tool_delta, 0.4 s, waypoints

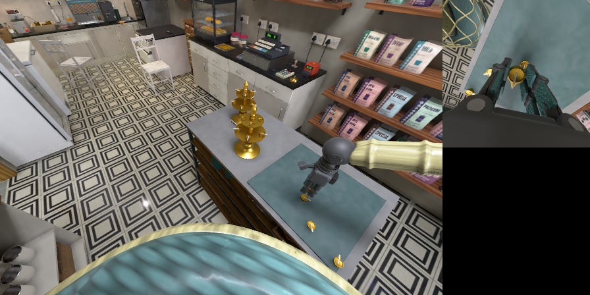R 364 621 337, 0 100 0, 59 0 81, 30. Base. Camera 1642, 0 74 67, 100 0 0

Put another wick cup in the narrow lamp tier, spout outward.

R635579443500501477495 B500500500
